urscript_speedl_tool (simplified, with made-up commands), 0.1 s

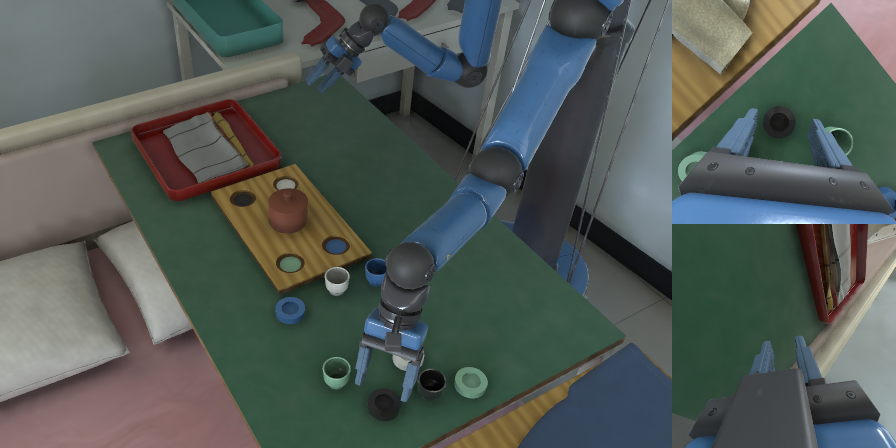R -32 1010 1655, -64 75 -17, -72 -67 -19, 33. L 100 1026 728, -14 93 -34, -92 0 39, 71. Base. Camera 1097, 1 67 74, 100 -2 0

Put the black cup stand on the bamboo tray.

right: speedl(in_tool([0.000, 0.000, 0.000, 0.00, 0.00, 0.00]), a=5)
right: rq_move(167)
left: speedl(in_tool([0.014, -0.006, 0.029, 0.02, -0.02, -0.06]), a=5)
left: rq_move(61)
set_base([0.000, 0.000, 0.00])
